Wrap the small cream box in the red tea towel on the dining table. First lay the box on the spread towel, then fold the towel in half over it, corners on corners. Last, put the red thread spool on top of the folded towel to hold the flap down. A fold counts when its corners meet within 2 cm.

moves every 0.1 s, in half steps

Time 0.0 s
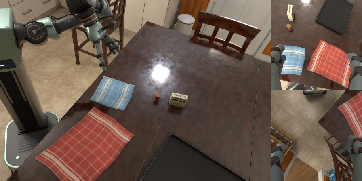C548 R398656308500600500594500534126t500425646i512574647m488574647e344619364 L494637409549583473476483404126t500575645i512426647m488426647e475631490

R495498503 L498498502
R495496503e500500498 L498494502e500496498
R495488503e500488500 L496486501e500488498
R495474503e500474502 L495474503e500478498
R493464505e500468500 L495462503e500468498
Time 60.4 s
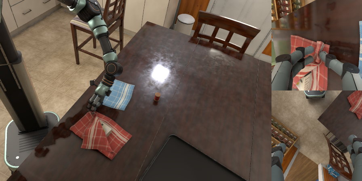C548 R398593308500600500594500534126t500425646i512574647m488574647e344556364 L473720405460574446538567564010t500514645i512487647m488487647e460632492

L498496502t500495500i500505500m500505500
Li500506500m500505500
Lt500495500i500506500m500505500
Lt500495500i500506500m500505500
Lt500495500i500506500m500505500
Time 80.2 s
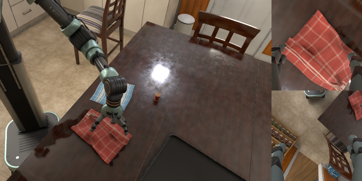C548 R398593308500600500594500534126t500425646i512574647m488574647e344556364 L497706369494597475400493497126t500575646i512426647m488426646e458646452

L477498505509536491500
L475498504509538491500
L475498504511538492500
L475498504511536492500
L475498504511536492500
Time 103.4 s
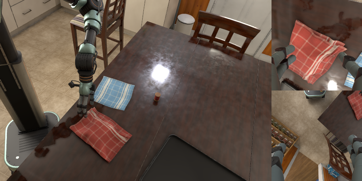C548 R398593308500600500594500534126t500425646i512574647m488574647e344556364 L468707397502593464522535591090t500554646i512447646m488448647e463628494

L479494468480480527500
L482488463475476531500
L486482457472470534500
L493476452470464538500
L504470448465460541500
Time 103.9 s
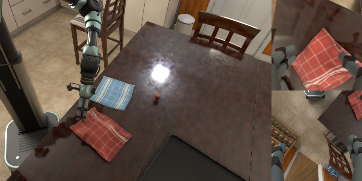C548 R398593308500600500594500534126t500425646i512574647m488574647e344556364 L465704386488581443487556582090t500554646i512447646m488448647e462629494

L518464448463454543500
L536460451463448543500
L555458456463442543500
L576458467463436543500
L594460478463432543500
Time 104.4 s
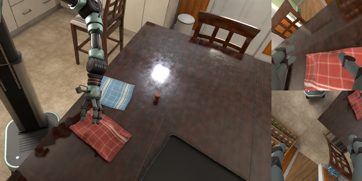C548 R398593308500600500594500534126t500425646i512574647m488574647e344556364 L477694373497553416433561541090t500554646i512447646m488448647e461630494

L608466495463428541500
L623474513464424539500
L632484535468422536500
L635496555470418534500
L628508573475420531500
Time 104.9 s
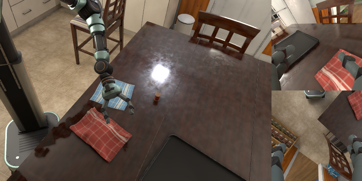C548 R398593308500600500594500534126t500425646i512574647m488574647e344556364 L510688378542533416411535470090t500554646i512447646m488448647e461631493

L620516589478420527500
L609522604480422525500
L592530611484426524500
L572534612487430520500
L554534610491436517500
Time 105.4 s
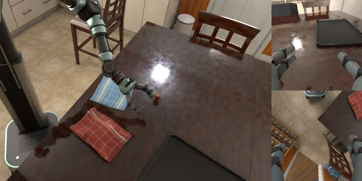C548 R398593308500600500594500534126t500425646i512574647m488574647e344556364 L538695405580536452446509416090t500554646i512447646m488448647e460632493

L540534605494440515500
L528528593496450514500
L517526586496456512500
L509520570498464510500
L504516555499472508500
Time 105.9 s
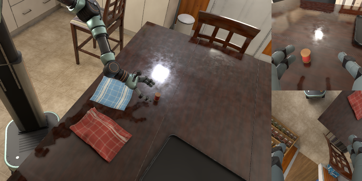C548 R398593308500600500594500534126t500425646i512574647m488574647e344556364 L546704430589545488487500401090t500554646i512447646m488448647e459633493

L500510536499480504500
L499504522500488502500
hold
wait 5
L496496501
hold
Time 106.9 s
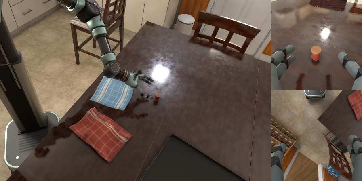C548 R398593308500600500594500534126t500425646i512574647m488574647e344556364 L546706435588547496496500400090t500554646i512447646m488448647e459634493

hold
L500500502i500501500
L508512501t500491500i500510500m500509500
L518528501t500488500i500512500m500511500
L526540500i500512500m500511500
L530546501t500493500i500512500m500511500
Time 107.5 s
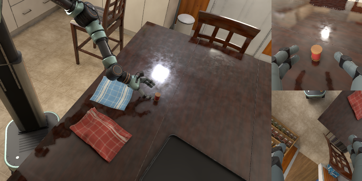C548 R398593308500600500594500534126t500425646i512574647m488574647e344556364 L550711435588547497496500400070t500544646i512457646m488457647e456639488

L528538500t500496500i500505500m500505500
L526528500t500496500i500505500m500505500
L524522502t500496500i500503500m500504500
L522516501t500496500i500503500
L512508502t500499500i500501500m500501500
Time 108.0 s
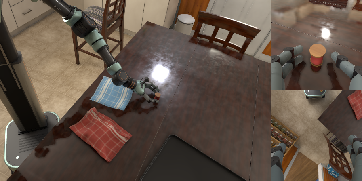C548 R398593308500600500594500534126t500425646i512574647m488574647e344556364 L557720435588547496496500400057t500539646i512465647m488464647e455646477

L502500500t500496499i500504499m500503499
Lt500497500i500501500m500501500
Lt500496500i500502500m500503500
Li500503500m500503500
Lt500490500i500511500m500511500
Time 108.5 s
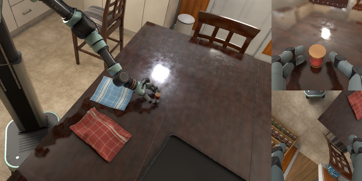C548 R398593308500600500594500534126t500425646i512574647m488574647e344556364 L558720435588547496496500400049t500534646i512468646m488468647e455646476

Lt500488500i500512500m500512500
Lt500488500i500511500m500512500
Lt500497499i500502500m500502499
Lt500493498i500505499m500506499
Lt500490496i500507498m500508497
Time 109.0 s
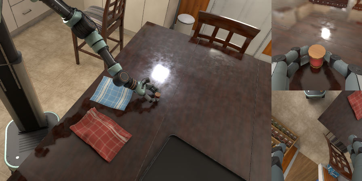C548 R398593308500600500594500534126t500425646i512574647m488574647e344556364 L558720435588547496496500400027t500522645i512479646m488478646e455646476

Lt500489497i500508498m500509498
hold
Lm500508498
hold
hold
L492474497
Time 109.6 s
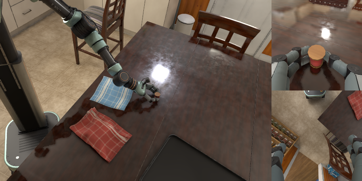C548 R398593308500600500594500534126t500425646i512574647m488574647e344556364 L558720435588547496496500400024t500521645i512480646m488479646e455646476

L483448489
L469426479500504500500
L453424466500508500500
L435442451500514500500
L422464441500518500500
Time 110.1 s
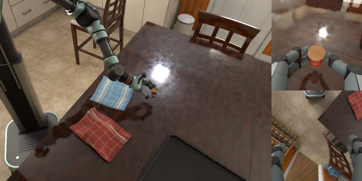C548 R398593308500600500594500534126t500425646i512574647m488574647e344556364 L549705427588547492491500400024t500521645i512481646m488479646e458637489

L415478434500522500500
L415486434500522500500
L415492434500522500500
L415494434500524500500
L415496434500524498500
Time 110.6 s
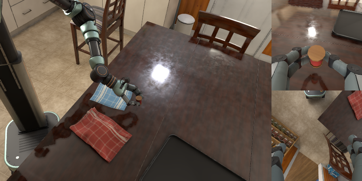C548 R398593308500600500594500534126t500425646i512574647m488574647e344556364 L528702409584548475471500404024t500521645i512481646m488479646e452641492

L415496436500524498500
L415496434498522500500
L417498434498522500500
L415500434500524500500
L415500434500524500500
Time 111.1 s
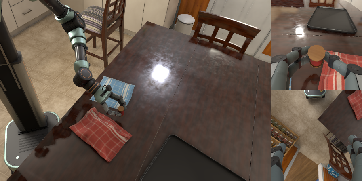C548 R397593308500600500594500534126t500425646i512574647m488574647e344556364 L506702391578547458453500412024t500521645i512481646m488479646e439652489

L415500434500524500500
L419502437500522500500
L428504444500520502500
L442508457498516502500
L464514474498512500500
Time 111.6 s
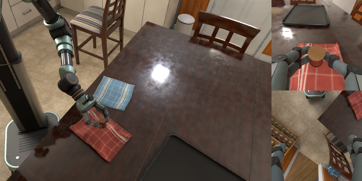C548 R397593308500600500594500534126t500425646i512574647m488574647e345556364 L487704375569547445438500422024t500521645i512481646m488479646e424660482

L478520486
L491522495
L494524499500502500500
L496524501
L498522502
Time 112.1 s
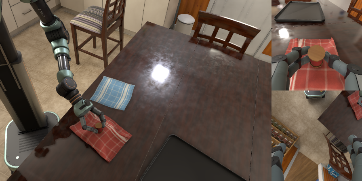C548 R398593308500600500594500534126t500425646i512574647m488574647e345556364 L485710373567547443435500424024t500521645i512481646m488479646e420662480

L498514502
hold
hold
hold
Lt500496499i500503499m500505499
Lt500499500i500501500m500501500
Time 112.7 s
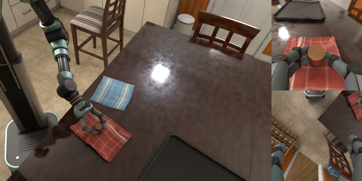C548 R397593308500600500594500534126t500425646i512574647m488574647e345556364 L485712373567547443435500424024t500521645i512481646m488479646e419662479

Lt500502500i500498500m500498500
Lt500503500i500497500m500497500
Lt500504500i500496500m500496500
Lt500508500i500491500m500492500
L498496502500500500500t500513500i500486500m500487500
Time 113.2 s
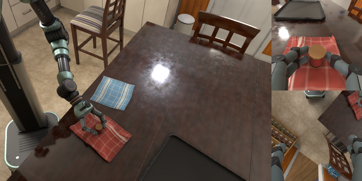C548 R398593308500600500594500534126t500425646i512574647m488574647e345556364 L485712373567547443435500424034t500526645i512476646m488474646e419662479

Lt500512500i500487500
hold
hold
hold
hold
L493490505
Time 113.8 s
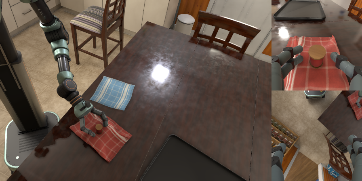C548 R398593308500600500594500534126t500425646i512574647m488574647e345556364 L485712373567547443435500424057t500538645i512463646m488464646e420662479

L484478514
L474470522
L472466524
L470462526
L467452527
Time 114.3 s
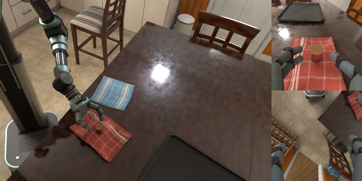C548 R397593308500600500594500534126t500425646i512574647m488574647e345556364 L479705378567547443435500424057t500538645i512463646m488464646e417660486

L463440531
L456424536
L456420538
L460430534
L472452522
